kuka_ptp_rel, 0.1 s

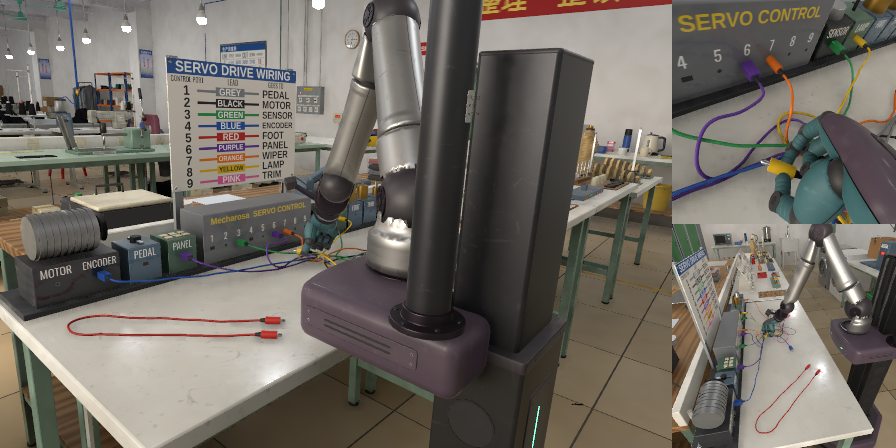R joints 40 35 13 122 22 -14 8, 479 -187 32, 22 27 -94, 58 -81 -10, 1, tips 17 35 105, 18 57 108, 7 45 63, -10 43 56, -22 42 51. Torso joints 649. Base. Camera -305 611 403, 63 -74 -25, -75 -66 4

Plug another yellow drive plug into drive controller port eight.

PTP_REL {A1 -4.89, A2 0.30, A3 -6.11, A4 -2.26, A5 4.35, A6 3.73, A7 0.78}
GRIP(0.0)
